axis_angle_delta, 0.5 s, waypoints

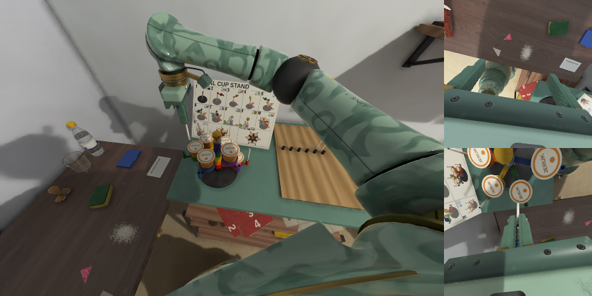R 527 -54 284, 0 -1 -100, -91 42 0, 5. L 361 387 346, 0 0 -100, 89 -45 0, 110. Base. Camera 124 -27 577, 62 -24 -75, -36 -93 0

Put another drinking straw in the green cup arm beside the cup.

right position: -0.6 3.4 -4.7; rotation: 0.87 -0.45 0.19 0.5; gripper: 0.7
left position: 0.0 -0.1 0.0; rotation: 0.25 -0.96 -0.11 0.1
base: 0.0 0.0 0.0
